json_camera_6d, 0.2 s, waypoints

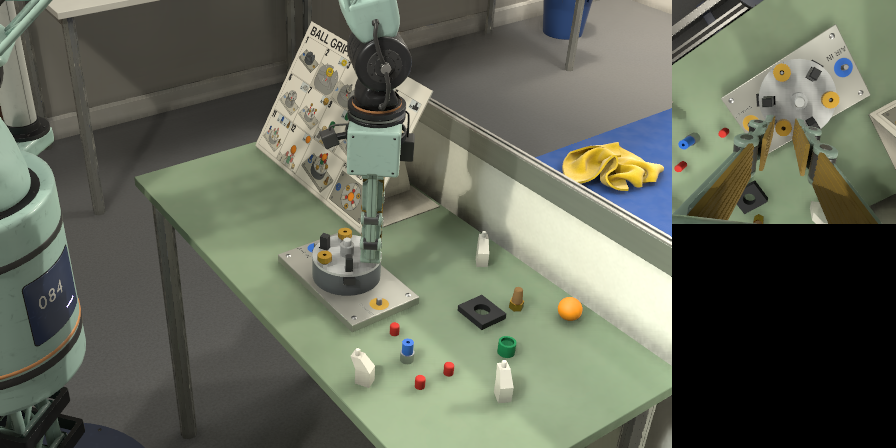R 60 33 1474, -1 84 55, 10 -54 83, 29. Base. Camera 1693, 1 -84 -55
{"arm": {"position": [0.060, 0.033, 1.474], "rotation": [-0.995, -0.063, 0.079, 0.100, -0.545, 0.833], "gripper": 0.029}, "base": [0.000, 0.000, 0.000]}

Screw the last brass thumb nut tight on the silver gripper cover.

{"arm": {"position": [0.060, 0.033, 1.474], "rotation": [-0.997, -0.049, 0.057, 0.074, -0.546, 0.834], "gripper": 0.029}, "base": [0.000, 0.000, 0.000]}
